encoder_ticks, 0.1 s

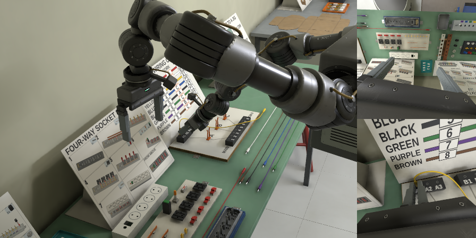R joints 76 2 -122 55 -23 -26 -49, 744 -42 62, 70 15 -70, 21 -98 0, 7. L joints 150 51 -142 103 -83 32 127, 448 471 430, 0 0 -100, 0 100 0, 110. Torso joints 799. Base. Camera -252 1170 998, 56 -67 -49, -78 -62 -5
2917,2068,657,2672,1791,1750,1491,7,3756,2634,432,3221,1100,2413,3495,110,799,0,0,2048

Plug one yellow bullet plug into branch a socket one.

2899,2056,654,2632,1798,1776,1482,0,3749,2629,431,3212,1103,2415,3490,110,799,0,0,2048
